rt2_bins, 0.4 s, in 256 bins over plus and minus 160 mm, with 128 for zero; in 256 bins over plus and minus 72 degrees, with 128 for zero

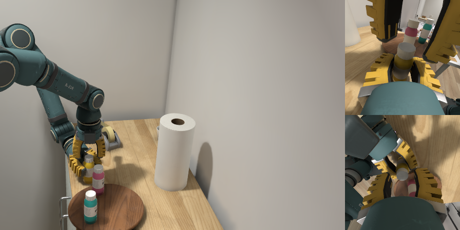R 515 115 1008, 0 0 -100, 100 -8 0, 48. L 515 110 952, 35 -92 -18, -93 -36 0, 31. Camera 391 -936 1725, 30 83 -47, 95 -29 10

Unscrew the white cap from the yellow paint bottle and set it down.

0 128 128 120 128 128 128 120 128 128 128 128 128 128 255
